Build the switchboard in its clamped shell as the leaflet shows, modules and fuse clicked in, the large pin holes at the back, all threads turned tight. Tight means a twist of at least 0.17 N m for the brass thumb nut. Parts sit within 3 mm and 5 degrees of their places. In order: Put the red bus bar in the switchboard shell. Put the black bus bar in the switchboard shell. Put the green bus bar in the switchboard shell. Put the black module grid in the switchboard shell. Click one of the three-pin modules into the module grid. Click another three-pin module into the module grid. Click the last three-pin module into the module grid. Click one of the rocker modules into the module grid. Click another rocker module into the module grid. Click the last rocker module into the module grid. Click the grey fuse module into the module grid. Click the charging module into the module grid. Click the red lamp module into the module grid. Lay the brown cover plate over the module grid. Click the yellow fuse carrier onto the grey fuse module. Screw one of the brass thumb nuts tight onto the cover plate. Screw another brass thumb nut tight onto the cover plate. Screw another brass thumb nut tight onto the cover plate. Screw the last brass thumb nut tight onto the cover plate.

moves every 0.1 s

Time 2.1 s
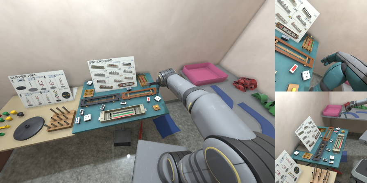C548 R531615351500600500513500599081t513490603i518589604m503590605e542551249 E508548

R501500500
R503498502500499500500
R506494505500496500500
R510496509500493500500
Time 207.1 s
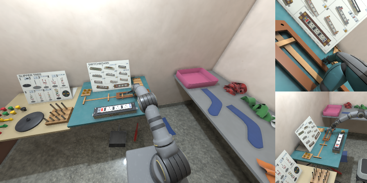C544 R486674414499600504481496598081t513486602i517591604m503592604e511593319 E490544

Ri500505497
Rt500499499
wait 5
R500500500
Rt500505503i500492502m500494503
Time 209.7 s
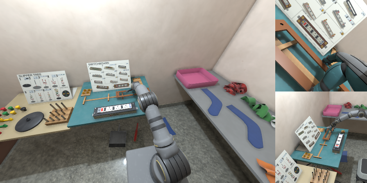C544 R486668414499600504481496598081t512490604i518584605m503585605e511590317 E490544

R498458496
R494461490
R486470478500500501500
R478481466
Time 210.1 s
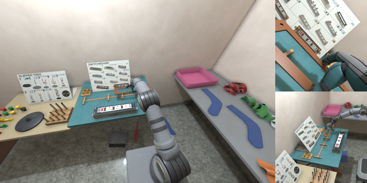C544 R484655411499600504481495598081t512490604i518584605m503585605e511582312 E490544

R468491453
R462496444499500501500
R458498439499500502500
R458499437
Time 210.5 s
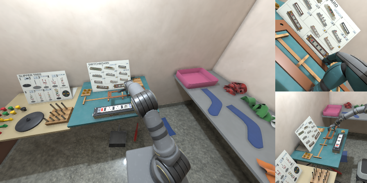C544 R472653393497600504481495598081t512490604i518584605m503585605e504573300 E490544

R457500436499500502500t500513503
R457500437499500502500
R459499440
R464500446499501501500
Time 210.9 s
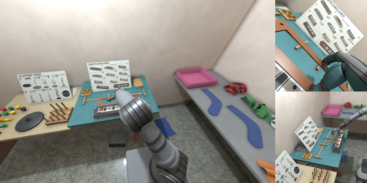C544 R457653372495600504481495598081t512490604i518584605m503585605e497568284 E490544

R474505460
R484511475499500501500
R493510488
R497506496
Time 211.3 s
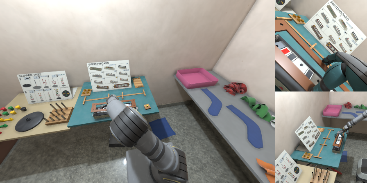C544 R450655361494600503481496598081t512490604i518584605m503585605e493568276 E490544

R500501499500500500500
hold
hold
Rt501512503
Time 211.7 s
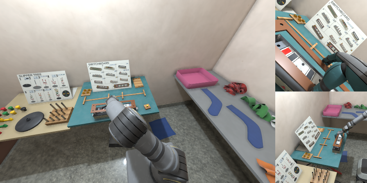C544 R450656361494600503481496598081t512490604i518584605m503585605e492568276 E490544

R501503501499500499500
R501508502498500497500
R501513503497501495500
R501514503497501495500
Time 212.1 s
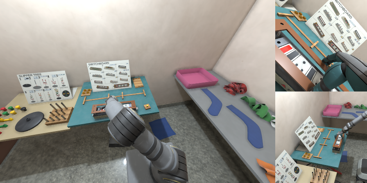C544 R450659361498600501482499598081t513490603i518584605m503584605e491570277 E490544

R500512502498501496500t500512503i500490501
hold
hold
hold
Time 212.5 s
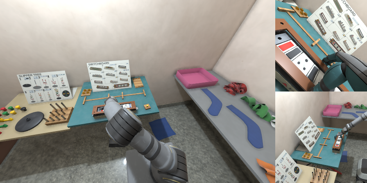C544 R450661361501600500482500598081t512490603i518584605m503584605e489572278 E490544

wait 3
R501499501
hold
hold
R500498501500500498500
R499498500
R498498500500500498500
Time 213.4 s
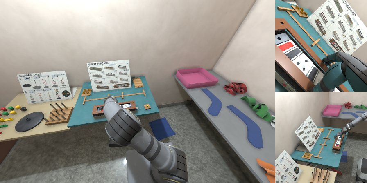C544 R450661362502600500482501598081t512490603i518584605m503584605e489572278 E490544

hold
hold
hold
R502502500
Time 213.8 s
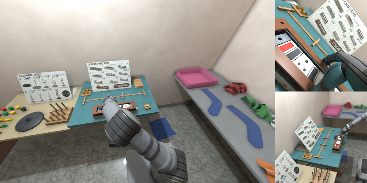C544 R449661361503600500482501598081t512490603i518584605m503584605e488573278 E490544

R503505500500499501500
R503506500
R502506500
hold
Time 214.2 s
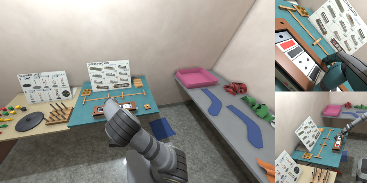C544 R450663361502600500482501598081t512490603i518584605m503584605e488573279 E490544

hold
R502500501
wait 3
R501504500
R501508501
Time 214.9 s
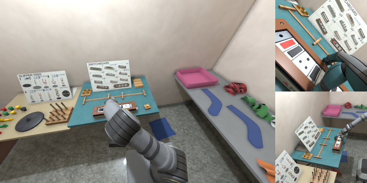C544 R450664361502600500482500598081t512490603i518584605m503584605e488573279 E490544

hold
R502506501
Rm500500501
hold
R501505500
Rm500499499
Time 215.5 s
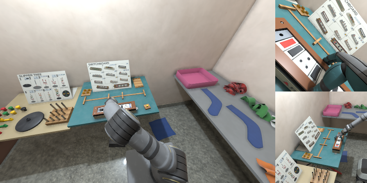C544 R450664362502600500482500598081t512489603i518584605m503583605e487574280 E490544

hold
hold
R501504501499500500500
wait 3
R500503500499500500500
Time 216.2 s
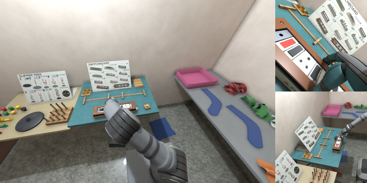C544 R450664362502600499482501598081t512489603i518584605m503582605e488574280 E490544

R499503499498500500500
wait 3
R501503500
R501503500500500500500
hold
R501503500
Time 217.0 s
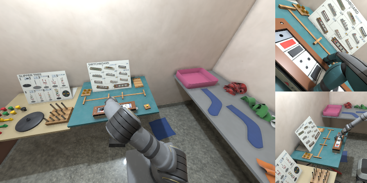C544 R449664361501600498482502598081t512490603i518584605m503583605e488573280 E490544

hold
hold
hold
R501503500500500500500
hold
hold
Rt502512503i499490502m500499501
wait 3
R501504501t501509502i500492501
Rt500503501i500497501m500499500
Rt500499500i500501500m500501500
Rt500499499i500502500m500502500
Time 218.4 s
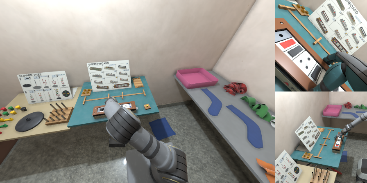C544 R450665362501600498482502598081t512488603i518585604m503583606e488573280 E490544

R501503500t500499499i500502500m500503500
Rt500499499i500502500m500503500
Rt499494497i500505499m500508498
Rt500494496i500508496m500508497
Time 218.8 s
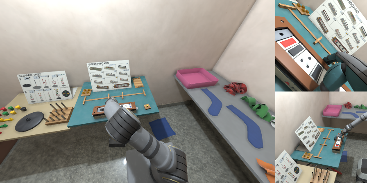C544 R450665361501600498482502598081t512486601i518590604m503588605e488574280 E490544

Rt501496498i500505497
Rt501500500
Rt499503502i500499500
Rt500502501i500499500
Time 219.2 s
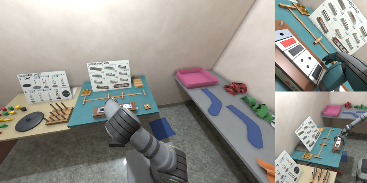C544 R450665361501600498482502598081t512483600i518594601m503594603e488574280 E490544

R501499500i500499501
R501496500501500501500
R501493500t501500500
R501492499502499501500
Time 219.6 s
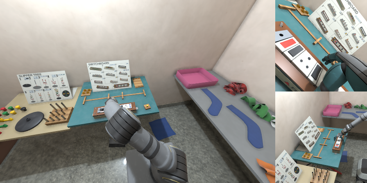C544 R450664361501600499482501598081t512485601i518594602m503594603e488573280 E490544

R500492499
hold
hold
R501498501
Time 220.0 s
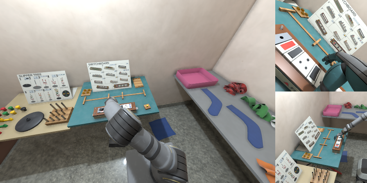C544 R449662361500600500482500598081t513485601i518593602m503594603e489572279 E490544

Rt500502501i500496502m501498501
Rt500507503i500491503m501492502
Rt500511504i500487503m500488502
Rt500510503m500489502
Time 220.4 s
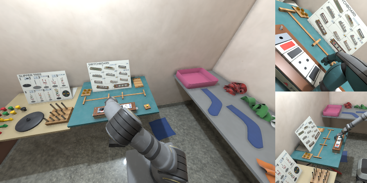C544 R450662361500600500482500598081t513490603i518585605m504587604e489572279 E490544

Rt500508502i500494501m500493501
Rm500496500
Ri500499500
Rt500502500i500499500m500499500
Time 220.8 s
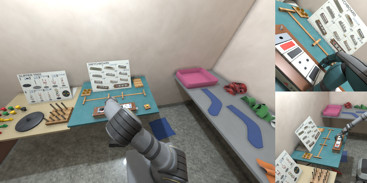C544 R450662361500600500482500598067t513500605i518578606m503580605e489572279 E490544

Rt500506500i500496500m500499500
Rt500499500i500501500
Rt500503500i500498500m500498500
Rt500498499i500502499m500499500
hold
Ri500502500m500501500
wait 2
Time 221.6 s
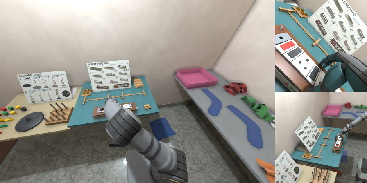C544 R450662361500600500482500598068t513499604i518580605m503579605e489572279 E490544

R501491500
R501483500
R501479500
R501482500
